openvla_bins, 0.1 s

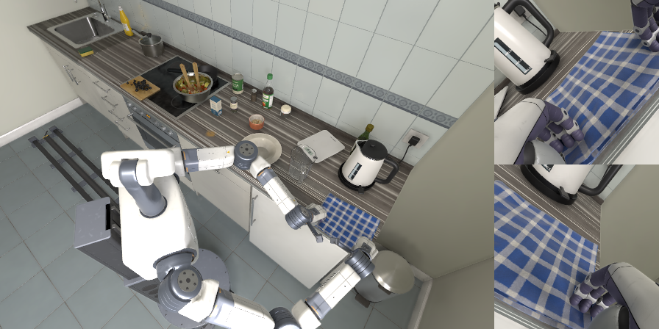R 451 355 1011, 9 52 85, 69 -65 32, 39, tips 15 20 124, 21 74 126, 4 73 126, -12 74 122, -28 76 109. L 305 258 1083, 12 54 83, -83 51 -22, 39, tips 15 -20 124, 21 -74 125, 4 -74 125, -12 -75 122, -28 -76 109. Base. Camera 1928, 1 -60 -80

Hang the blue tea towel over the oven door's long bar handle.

127 129 128 137 134 122 103 128 128 128 128 128 128 128 128 128 128 128 128 128 128 128 127 129 128 134 138 123 105 128 128 128 128 128 128 128 128 128 128 128 128 128 128 128 128 128 128
